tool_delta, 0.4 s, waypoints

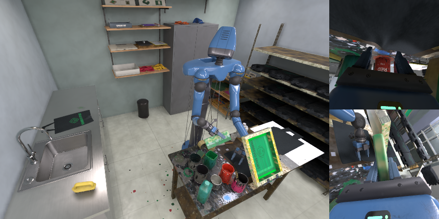R 514 923 960, 82 43 -39, 3 -71 -71, 26. L 698 1210 938, -43 81 -40, 62 -6 -78, 66. Base. Camera 1260, 1 56 83, 100 -2 0

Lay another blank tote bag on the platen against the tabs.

R501500499500500500474 L497482460503513525500 B500500500
